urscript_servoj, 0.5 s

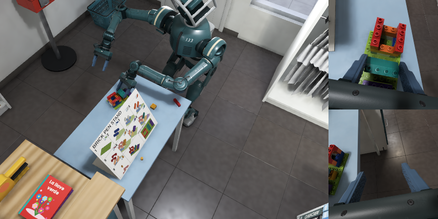R joints 60 72 -57 109 -114 54 24, 554 -329 116, 69 18 -70, 26 -97 0, 72. L joints 74 -3 -80 75 -145 84 72, 568 -102 59, 62 -4 -78, -7 -100 0, 62. Torso joints 280. Base. Camera 1188 724 1447, -43 -33 -84, -66 75 5
servoj([1.0477, 1.2559, -0.9979, 1.9068, -1.9931, 0.9424, 0.4192]) # right
rq_move(87) # right
servoj([1.2949, -0.0573, -1.3885, 1.3106, -2.5235, 1.4682, 1.2517]) # left
rq_move(110) # left
set_torso([0.280])
set_base([0.000, 0.000, 0.0000])

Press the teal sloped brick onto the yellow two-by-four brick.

servoj([1.2886, -0.0556, -1.3927, 1.3098, -2.5269, 1.4602, 1.2518]) # left
rq_move(129) # left
set_base([0.000, 0.000, -0.0003])
